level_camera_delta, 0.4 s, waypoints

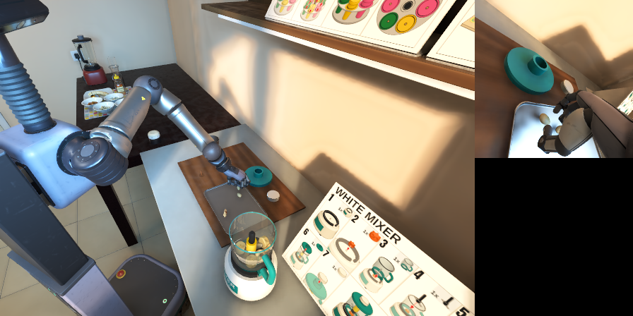R 0 698 689, 0 100 0, 98 0 -22, 15, tips 14 20 91, 14 58 91, 6 37 62, -8 34 55. Base. Camera 726, 0 62 78, 100 1 0

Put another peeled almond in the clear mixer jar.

R500520503500496499501t500500500i500500500m500500500r500500500 B500500500
